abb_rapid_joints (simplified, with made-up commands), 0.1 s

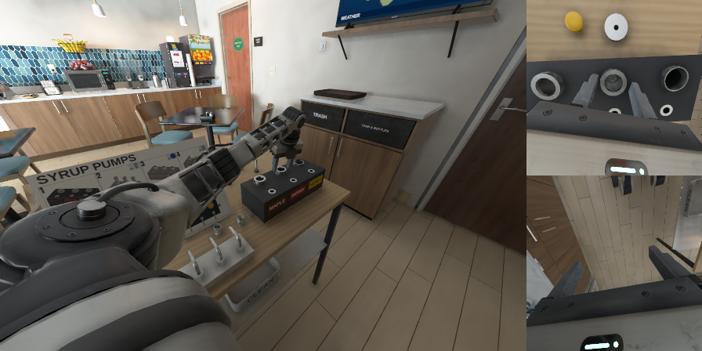R joints -6 137 42 99 -36 105 -142, 311 -257 445, 0 0 -100, 0 100 0, 110. L joints 68 42 -42 55 42 -101 -110, 565 471 130, 8 24 -97, 95 -31 0, 53. Torso joints 383. Base. Head 48 32. Camera 100 66 477, 57 63 -54, 74 -67 0
T_ROB_R: MoveAbsJ [-5.8,137.1,42.4,98.6,-36.1,105.5,-142.2], v10, fine, tool0;
T_ROB_R: g_MoveTo 110.0;
T_ROB_L: MoveAbsJ [67.8,42.0,-41.6,55.5,42.3,-101.4,-109.6], v10, fine, tool0;
T_ROB_L: g_MoveTo 53.4;
Set_torso [383.0];
Set_base [0.0,0.0,0.0];
Set_head [47.9,32.4];

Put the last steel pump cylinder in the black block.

T_ROB_L: MoveAbsJ [68.6,42.0,-41.6,55.5,42.3,-102.2,-109.8], v40, fine, tool0;
T_ROB_L: g_MoveTo 58.4;
Set_head [47.7,32.4];
